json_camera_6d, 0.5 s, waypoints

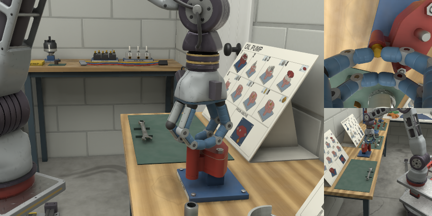R 71 74 645, -1 96 26, 89 -11 44, 8, tips 18 -12 131, 18 11 131, -18 6 129, -18 -6 129. Camera 343, 2 -96 -26
{"arm": {"position": [0.071, 0.074, 0.645], "rotation": [-0.449, -0.242, 0.860, 0.893, -0.106, 0.436], "gripper": 0.008, "thumb": [0.018, -0.012, 0.131], "index": [0.018, 0.011, 0.131], "middle": [-0.018, 0.006, 0.129], "ring": [-0.018, -0.006, 0.129]}}

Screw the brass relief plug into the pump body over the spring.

{"arm": {"position": [0.051, 0.074, 0.648], "rotation": [0.646, -0.190, 0.739, 0.763, 0.178, -0.621], "gripper": 0.000, "thumb": [0.018, -0.005, 0.127], "index": [0.018, 0.000, 0.125], "middle": [-0.018, -0.001, 0.125], "ring": [-0.018, 0.001, 0.125]}}
